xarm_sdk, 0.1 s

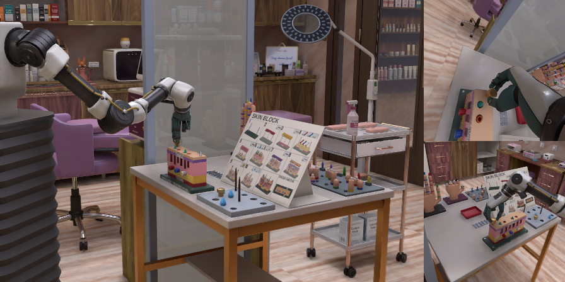R 552 -386 158, -1 0 -100, 84 53 0, 19, tips 14 30 124, 24 64 126, 6 65 126, -10 40 62, -21 40 56. Base. Camera -1438 -1453 588, 89 41 -19, 42 -91 0
arm.set_servo_cartesian([551.8, -386.0, 158.3, -179.8, -0.3, 122.3])
arm.set_gripper_position(167)
arm.move_thumb(14.3, 30.3, 124.4)
arm.move_index(23.8, 63.7, 125.6)
arm.move_middle(6.3, 64.6, 125.7)
arm.move_ring(-9.6, 39.8, 62.0)
arm.move_little(-20.7, 39.5, 55.8)
base.move(0.0, 0.0, 0.0)

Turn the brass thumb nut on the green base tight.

arm.set_servo_cartesian([552.6, -386.0, 157.5, -179.8, -0.2, 95.3])
arm.set_gripper_position(31)
arm.move_thumb(17.5, 49.1, 117.9)
arm.move_index(21.8, 53.2, 122.1)
arm.move_middle(5.3, 53.6, 120.6)
arm.move_ring(-9.6, 39.8, 59.0)
arm.move_little(-20.7, 39.5, 53.8)
